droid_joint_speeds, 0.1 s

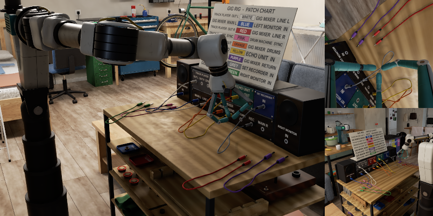R joints 94 81 -104 111 79 -62 -91, 565 -473 112, 33 6 -94, -54 83 -13, 16, tips 0 -14 167, 12 7 167, -13 8 168. Torso joints 418. Base. Camera -212 -1421 569, 45 84 -31, 88 -48 -2

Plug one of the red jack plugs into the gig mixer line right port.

[-0.16, 0.16, 0.00, -0.13, 0.05, 0.23, -0.41, 0.91, 0.000, 0.000, 0.000, 0.000, 0.000, 0.000, 0.000, 0.000, 0.000, 0.000, 0.000, 0.000, 0.00]
